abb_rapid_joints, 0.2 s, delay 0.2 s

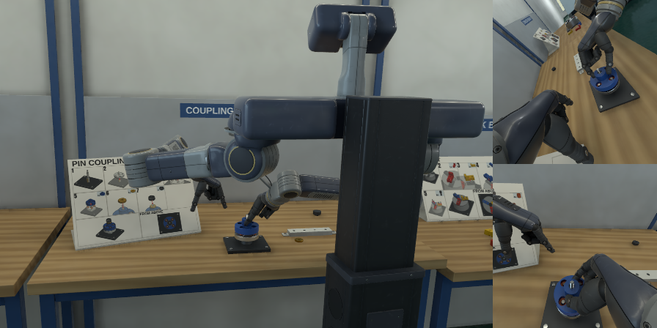R joints 5 54 -89 103 5 -87 125, 445 119 94, 24 52 -82, 93 -37 3, 16, tips 14 25 124, 15 67 126, 6 45 62, -10 42 56, -22 41 51. L joints 50 80 -86 67 113 -75 -70, 541 231 112, 0 0 -100, -15 99 0, 70, tips 15 12 123, 15 -103 124, 6 -43 74, -10 -40 66, -21 -39 60. Torso joints 604. Base. Camera -819 458 548, 95 -25 -20, -25 -97 3
T_ROB_R: MoveAbsJ [5.4,53.8,-88.7,102.5,4.9,-87.2,124.6], vmax, fine, tool0;
T_ROB_R: g_MoveTo 16.2;
T_ROB_R: Set_thumb [14.2,24.7,124.4];
T_ROB_R: Set_index [14.7,66.8,125.6];
T_ROB_R: Set_middle [6.4,45.0,62.3];
T_ROB_R: Set_ring [-10.5,42.3,56.4];
T_ROB_R: Set_little [-21.6,41.4,51.2];
T_ROB_L: MoveAbsJ [50.1,79.6,-85.8,67.0,113.2,-75.0,-69.6], vmax, fine, tool0;
T_ROB_L: g_MoveTo 70.3;
T_ROB_L: Set_thumb [14.8,12.2,123.0];
T_ROB_L: Set_index [14.7,-103.2,124.5];
T_ROB_L: Set_middle [6.4,-43.2,74.0];
T_ROB_L: Set_ring [-9.9,-40.4,66.0];
T_ROB_L: Set_little [-21.1,-39.3,59.8];
Set_torso [603.6];
Set_base [0.0,0.0,0.0];

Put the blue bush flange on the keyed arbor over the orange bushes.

T_ROB_R: MoveAbsJ [5.7,53.7,-89.8,102.2,4.6,-86.6,125.4], vmax, fine, tool0;
T_ROB_R: g_MoveTo 20.4;
T_ROB_R: Set_thumb [13.9,21.6,124.4];
T_ROB_R: Set_index [14.6,70.4,125.6];
T_ROB_R: Set_middle [6.5,45.1,62.3];
T_ROB_R: Set_ring [-10.7,42.5,56.2];
T_ROB_R: Set_little [-21.2,41.4,51.2];
T_ROB_L: g_MoveTo 42.7;
T_ROB_L: Set_thumb [14.9,-8.3,117.7];
T_ROB_L: Set_index [14.7,-85.7,119.1];
T_ROB_L: Set_middle [6.4,-43.2,73.9];
T_ROB_L: Set_ring [-9.9,-40.6,66.1];
T_ROB_L: Set_little [-20.8,-39.3,59.8];
Set_base [0.1,0.0,0.0];
